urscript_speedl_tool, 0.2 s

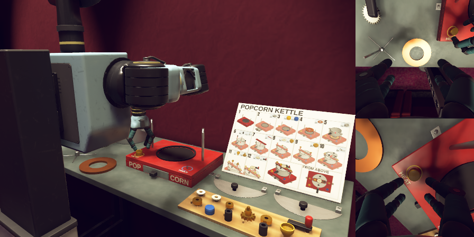R -163 381 1039, 0 100 0, 91 0 42, 40, tips 18 -28 131, 19 28 131, -19 28 131, -19 -28 131. L -346 248 1083, 0 100 0, 81 0 -58, 85, tips 19 51 131, 19 -51 131, -19 -50 131, -19 50 131. Base. Camera 1301, 0 25 97, 100 1 0

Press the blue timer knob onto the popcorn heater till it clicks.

speedl(in_tool([0.002, 0.003, -0.001, 0.00, 0.00, 0.00]), a=5) # right
rq_move(164) # right
set_thumb([0.000, 0.000, 0.000]) # right
set_index([0.000, 0.000, 0.000]) # right
set_middle([0.000, 0.000, 0.000]) # right
set_ring([0.000, 0.000, 0.000]) # right
speedl(in_tool([0.000, 0.000, 0.000, 0.00, 0.00, 0.00]), a=5) # left
rq_move(61) # left
set_thumb([0.000, 0.000, 0.000]) # left
set_index([0.000, 0.000, 0.000]) # left
set_middle([0.000, 0.000, 0.000]) # left
set_ring([0.000, 0.000, 0.000]) # left
set_base([0.000, 0.000, 0.00])
